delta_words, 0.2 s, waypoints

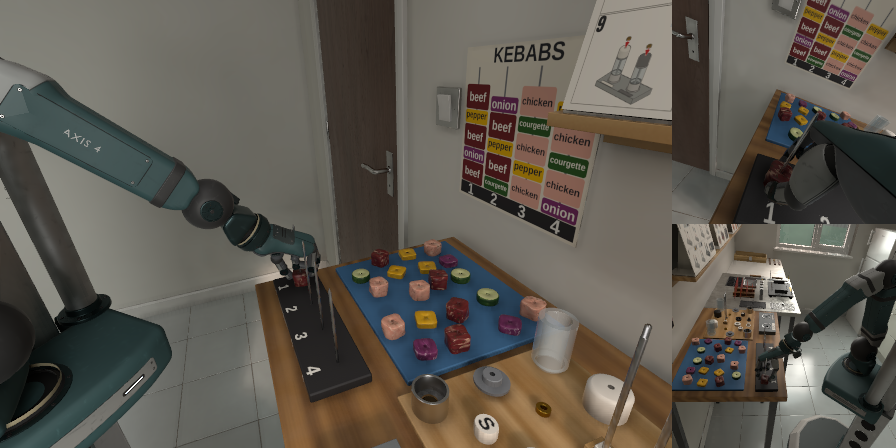R -103 367 589, -2 94 33, 100 0 7, 14, tips 15 27 124, 15 68 125, 6 45 64. Base. Camera 406, -4 41 91, 100 9 0

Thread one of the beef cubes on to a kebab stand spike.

R right 0 close 3t500501500i500498500m500500500 B500500500
